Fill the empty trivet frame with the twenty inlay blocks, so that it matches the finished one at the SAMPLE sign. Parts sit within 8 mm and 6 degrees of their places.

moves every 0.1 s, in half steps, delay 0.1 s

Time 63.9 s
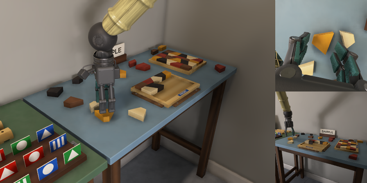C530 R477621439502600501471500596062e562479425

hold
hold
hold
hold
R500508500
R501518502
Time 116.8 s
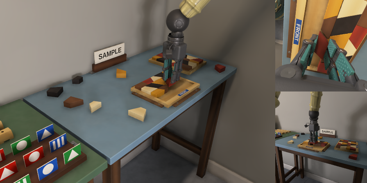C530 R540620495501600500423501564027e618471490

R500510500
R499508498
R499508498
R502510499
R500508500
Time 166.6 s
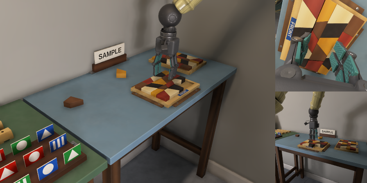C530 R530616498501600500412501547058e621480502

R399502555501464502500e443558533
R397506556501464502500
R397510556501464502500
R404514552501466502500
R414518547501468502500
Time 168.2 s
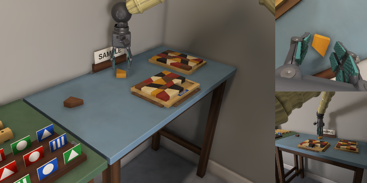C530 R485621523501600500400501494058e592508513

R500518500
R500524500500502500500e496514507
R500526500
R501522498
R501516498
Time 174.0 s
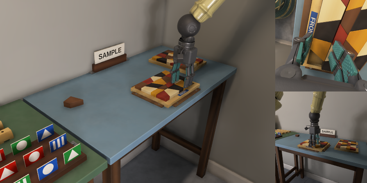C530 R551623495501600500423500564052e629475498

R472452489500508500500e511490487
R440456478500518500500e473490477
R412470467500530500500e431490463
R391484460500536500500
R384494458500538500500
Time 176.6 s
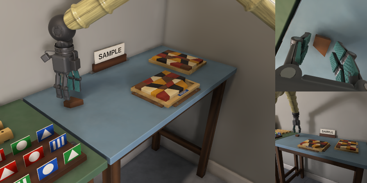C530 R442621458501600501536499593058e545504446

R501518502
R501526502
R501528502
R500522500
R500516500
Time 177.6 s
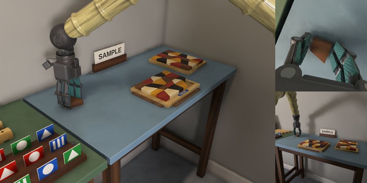C530 R442628459501600501537499593057e543507446

hold
hold
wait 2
R502486499500500500504
R504472501
R514452506500506500500e524468510
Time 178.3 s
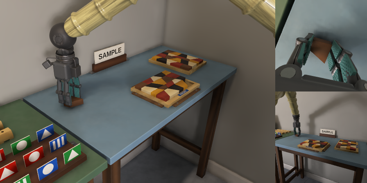C530 R442627459501600501538499593045e543507446

R532442512500514500500e536452509
R566448527498528501500e551432504
R596464539498544501500e562422499
R615480549499554498500e566424498
R625494552501558498500
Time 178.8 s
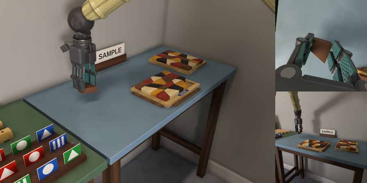C530 R459615465500600500560500580045e555492447

R627500554499558498500
R630500555499558498500
R630500555499558498500
R630500555501560498500
R628500555501560498500
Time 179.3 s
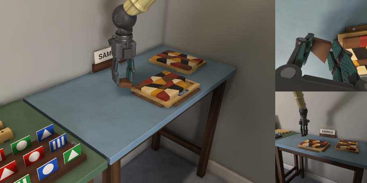C530 R494614479500600500593500536045e572475445

R628500555499560498500
R628502555499558498500
R630502555499558498500
R630504555501560498500
R627508554501558498500
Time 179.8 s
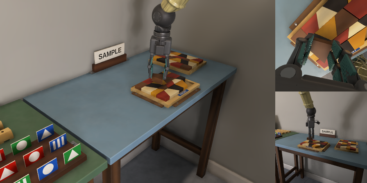C530 R529615493499600500598501481045e586465444

R618512552501554498500
R609516548499550498500
R588514540499540498500
R564512528501530498500e508498514
R535506515501518498500
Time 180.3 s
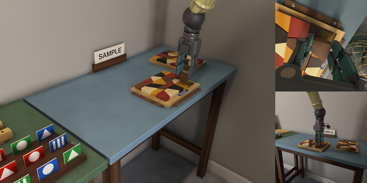C530 R558618505500600500580500441045e595461448

R516504506501508498500
R505502503
R501500502
hold
hold
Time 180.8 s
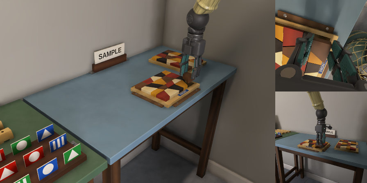C530 R561619506501600500577500436045e595461448

hold
R500504500
R500506500
R500508500
R500510500
R500510500
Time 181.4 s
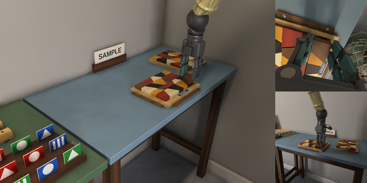C530 R561620506501600500577499436045e594462449

R500508500
R501508498
R501508498
R500510500
R500510500
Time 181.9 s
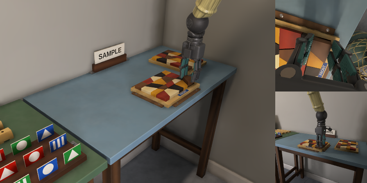C530 R561623506501600500577500436045e593463451

R499506498
R499502498500500500510
R500500500500500500507
R500500500
hold
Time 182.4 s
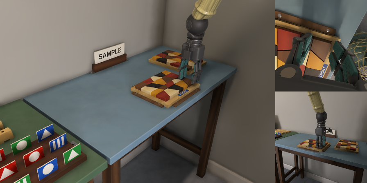C530 R561624506501600500577499436052e592464453

hold
hold
R500464500
R500424500500500500540
R504372499500500500540
R505344503500500500540
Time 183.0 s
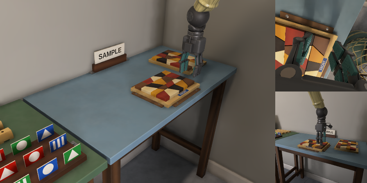C530 R562613507501600500577499436058e596460447

R510362507500500500540
R514404513499498498524
R515452517
R515484517e519496509
R517498516e513498517
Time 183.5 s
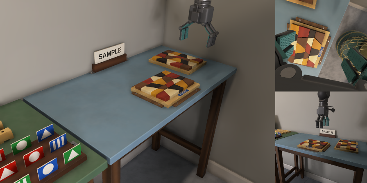C530 R565586509501600500577500436112e610452429

R517500516
R511500511
R508500506
R505498503
R502498501
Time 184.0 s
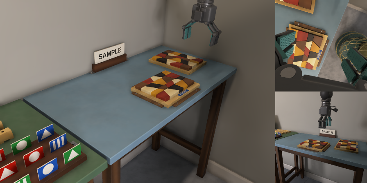C530 R568586513501600500577499436112e613451433

hold
hold
hold
hold
R500500500
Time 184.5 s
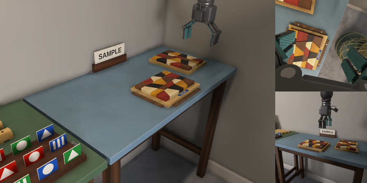C530 R568586513501600500577499436112e613451433

hold
hold
hold
hold
hold
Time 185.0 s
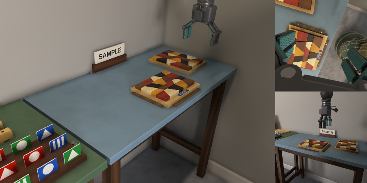C530 R568586513501600500577499436112e613451433

done
